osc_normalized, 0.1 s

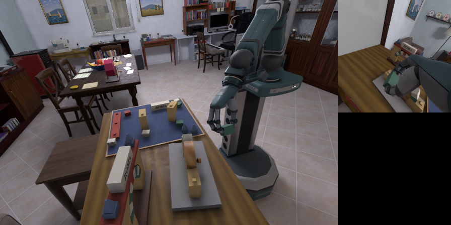R 468 -550 242, 40 0 -92, 14 -99 6, 35, tips 15 20 124, 21 70 126, 4 71 125. Base. Camera 842 -817 589, -83 18 -53, 27 96 -9

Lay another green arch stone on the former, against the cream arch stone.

[-0.073, -0.071, -0.016, 0.023, -0.029, -0.068, 0.58, 0.000, 0.000, 0.000, 0.000, 0.000, 0.000, 0.000, 0.000, 0.000, 0.000, 0.000, 0.000]
